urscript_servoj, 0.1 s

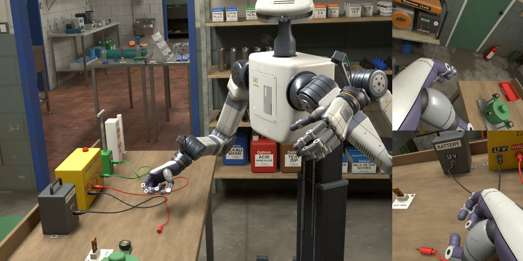R joints 5 29 -38 122 -8 -61 106, 500 -83 86, 41 64 -65, 81 -58 -6, 13, tips 17 27 107, 18 67 108, 6 43 74, -10 41 66, -21 39 60. L joints -33 48 90 136 79 -87 85, 326 492 426, 73 -44 -52, -46 -88 11, 96, tips 15 12 123, 21 -106 124, 4 -106 125, -13 -107 122, -28 -104 102. Torso joints 788. Base. Camera 949 1422 782, -36 -89 -29, -92 38 -4
servoj([0.0873, 0.5068, -0.6584, 2.1344, -0.1323, -1.0576, 1.8576]) # right
rq_move(220) # right
set_thumb([0.017, 0.027, 0.107]) # right
set_index([0.018, 0.067, 0.108]) # right
set_middle([0.006, 0.043, 0.074]) # right
set_ring([-0.010, 0.041, 0.066]) # right
set_little([-0.021, 0.039, 0.060]) # right
servoj([-0.5707, 0.8311, 1.5635, 2.3771, 1.3840, -1.5213, 1.4840]) # left
rq_move(0) # left
set_thumb([0.015, 0.012, 0.123]) # left
set_index([0.021, -0.106, 0.124]) # left
set_middle([0.004, -0.106, 0.125]) # left
set_ring([-0.013, -0.107, 0.122]) # left
set_little([-0.028, -0.104, 0.102]) # left
set_torso([0.788])
set_base([0.000, 0.000, 0.0000])

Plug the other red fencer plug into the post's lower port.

servoj([0.0369, 0.4785, -0.7022, 2.0584, -0.2372, -0.8754, 1.8587]) # right
rq_move(218) # right
set_base([0.000, 0.000, 0.0003])
